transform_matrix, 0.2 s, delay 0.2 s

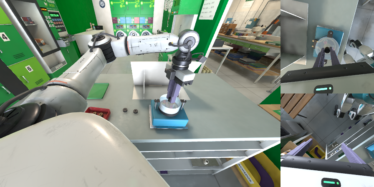R 397 -333 1138, 0 0 -100, 0 100 0, 128. L 480 222 1006, 0 0 -100, -42 -91 0, 22. Base. Head 48 39. Camera 128 64 1323, 52 58 -63, 74 -67 0
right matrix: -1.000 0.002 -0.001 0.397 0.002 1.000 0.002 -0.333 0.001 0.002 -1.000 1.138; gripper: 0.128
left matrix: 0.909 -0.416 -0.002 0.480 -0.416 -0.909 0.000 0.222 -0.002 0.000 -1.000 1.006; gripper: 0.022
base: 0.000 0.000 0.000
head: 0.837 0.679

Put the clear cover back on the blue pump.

left matrix: 0.910 -0.415 -0.001 0.480 -0.415 -0.910 0.000 0.222 -0.001 0.001 -1.000 1.003; gripper: 0.038
